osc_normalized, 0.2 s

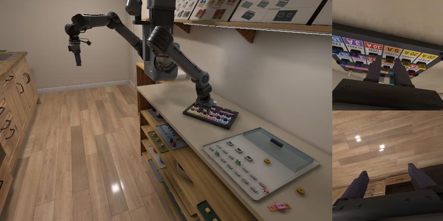R 566 -113 280, 0 0 -100, 0 100 0, 94. L -141 469 62, -41 -27 -87, 55 -84 0, 31. Base. Camera 510 1234 572, -38 -79 -47, -91 41 5

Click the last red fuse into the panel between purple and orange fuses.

[0.000, 0.000, 0.000, 0.000, 0.000, 0.000, -1.00, 0.050, 0.234, 0.050, 0.070, -0.087, 0.101, 0.34, 0.000, 0.000, 0.000]
